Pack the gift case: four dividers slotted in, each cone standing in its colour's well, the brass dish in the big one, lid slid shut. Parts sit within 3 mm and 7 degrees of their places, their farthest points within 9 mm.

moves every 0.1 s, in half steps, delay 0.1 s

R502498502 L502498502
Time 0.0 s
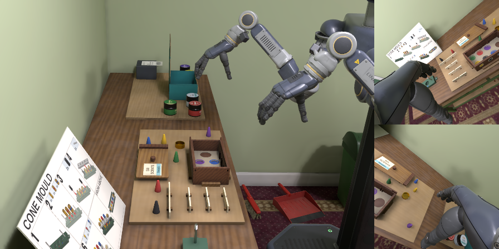C525 R534620620500600500400500498096t515488623i521606624m504606625r487607622l472604602e610618594 L573610505500600500600500503096t515512623i521394624m504394625r487393622l472396602e653606475

hold
Li501500500r500511501l500502501
Li502500500m501500500r500542494l502524507
Li502500500m502500500r502564467l506554496
Lr503551448l507561468
Ll504538454
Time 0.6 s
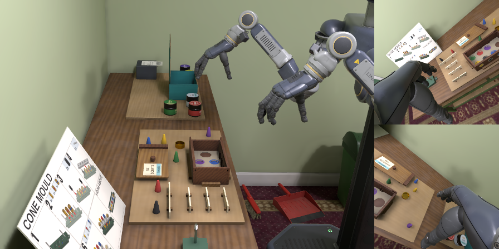C525 R534620620500600500400501498096t515488623i521606624m504606625r487607622l472604602e610617594 L573610505500600500600500503096t515512623i523395624m505394625r488437614l474423609e653606474

Ll502511463
Ll500500484
Lr500500495l501500494
Rm500498500 Ll500500498
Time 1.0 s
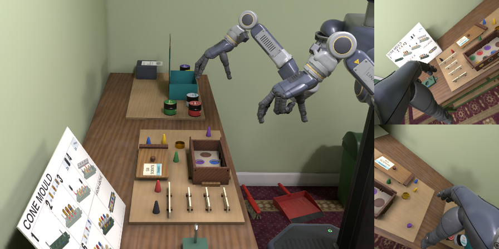C525 R534620620500600500400500498096t515488623i521606624m504606625r487607622l472604602e610617594 L573610505500600500600500503096t515512623i523394624m506394625r490460571l479461562e653606474

Ri498500500m500481499r500489501l500498501 Lr500499497
Ri496500500m500456485r500458494l502476507
Ri495500500m502445462r502437467l506446496
Rm502459456r503449447l507439468
